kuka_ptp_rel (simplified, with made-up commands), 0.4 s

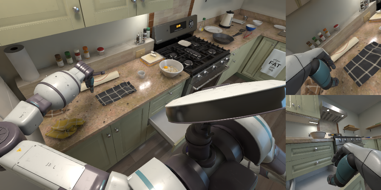R joints -37 28 18 105 51 31 30, 291 -562 718, 82 16 -55, 49 -69 53, 50, tips 21 23 153, 30 93 154, 6 93 155. L joints 120 39 -98 97 66 -62 55, 829 96 1099, 1 0 -100, -98 18 -1, 34, tips 21 -31 154, 30 -85 154, 6 -85 154. Torso joints 488. Base. Camera 32 287 1796, 55 -45 -71, -60 -80 4

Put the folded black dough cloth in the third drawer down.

R: PTP_REL {A1 -0.17, A2 1.21, A3 3.89, A4 6.57, A5 -3.26, A6 -8.31, A7 -9.00}
R: GRIP(50.7)
L: GRIP(34.1)
